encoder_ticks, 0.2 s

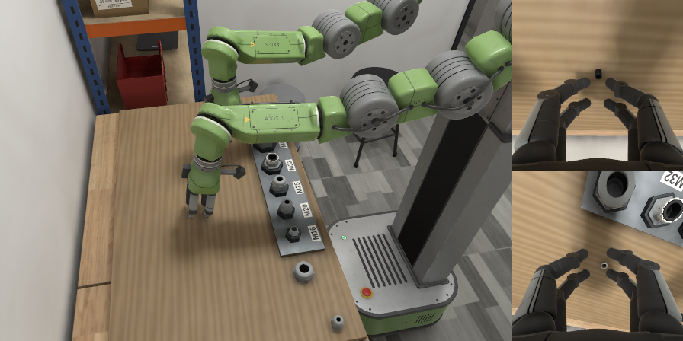R joints -15 29 39 36 132 131 37, 619 -53 96, 0 0 -100, -35 94 0, 26, tips 18 -21 147, 18 21 146, -18 21 147, -18 -21 147. L joints -4 40 25 27 28 -95 -60, 720 149 53, 22 -2 -98, 4 100 -1, 21, tips 19 19 147, 18 -19 147, -18 -18 147, -18 18 146. Torso joints 775. Base. Camera 709 789 832, -14 -68 -72, -98 19 1
1875,2374,2490,2459,3555,3533,2469,26,18,-21,147,18,21,146,-18,21,147,-18,-21,147,1998,2507,2329,2355,2371,970,1370,21,19,19,147,18,-19,147,-18,-18,147,-18,18,146,775,0,0,2048

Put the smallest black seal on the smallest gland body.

1874,2373,2491,2460,3555,3534,2470,26,18,-21,147,18,21,146,-18,21,147,-18,-21,146,2000,2507,2329,2356,2372,970,1368,21,19,19,147,18,-19,147,-18,-19,147,-18,18,147,775,0,0,2048
